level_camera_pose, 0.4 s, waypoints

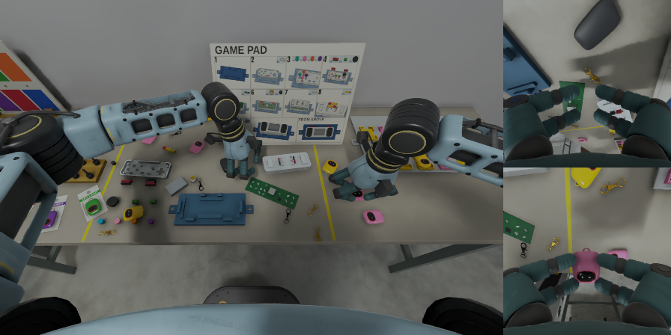R 241 458 231, 1 100 0, 100 -1 6, 22, tips 19 -20 108, 19 19 107, -19 17 106, -19 -18 107. L -5 503 333, 27 96 -10, 32 1 95, 17, tips 19 17 109, 19 -16 109, -19 -17 109, -19 17 109. Base. Head 0 56. Camera 1320, 0 83 56, 100 0 0
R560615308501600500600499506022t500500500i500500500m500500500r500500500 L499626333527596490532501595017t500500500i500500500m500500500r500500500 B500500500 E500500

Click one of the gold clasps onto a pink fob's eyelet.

R560615308501600500600499506007t500508495i500484486m500487491r500515489 L500630333528596490534500594017
